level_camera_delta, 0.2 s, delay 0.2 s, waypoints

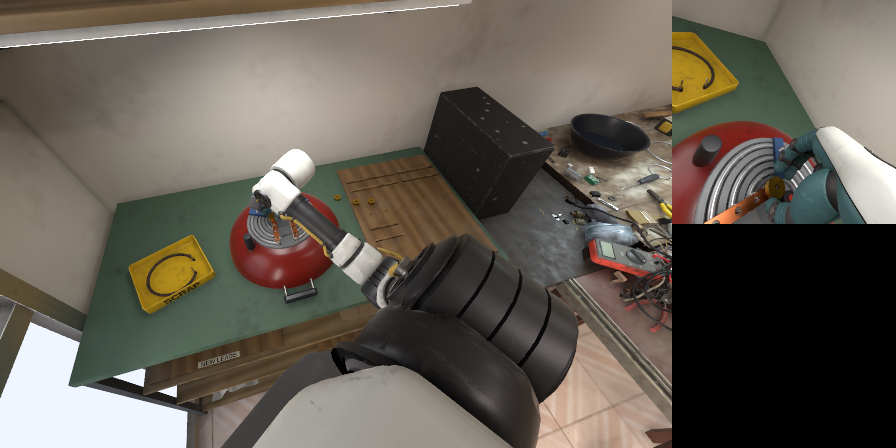R -180 583 510, 1 100 0, -79 1 61, 28, tips 15 25 124, 24 68 126, 6 68 126, -10 40 64, -22 40 57. Base. Head -51 51. Camera 732, 0 78 63, 100 0 0

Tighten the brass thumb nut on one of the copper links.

R501503500499400500499t499500500i500500500m500500500r500500501l500500503 B500500500
